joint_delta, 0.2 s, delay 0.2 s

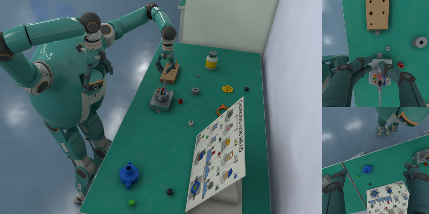R joints -7 147 55 101 -34 94 139, 322 -187 395, 0 0 -100, 0 100 0, 126, tips 0 -75 146, 12 74 147, -12 74 147. L joints 79 92 -57 121 104 -96 -119, 358 336 159, -10 6 -99, 98 19 -9, 13, tips 0 16 146, 12 -14 146, -12 -15 146. Torso joints 468. Base. Camera 968 -936 1067, -34 69 -64, 89 46 3

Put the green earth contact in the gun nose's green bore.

L400667484487519605410499t500500499i500500500m500501500 B500500500
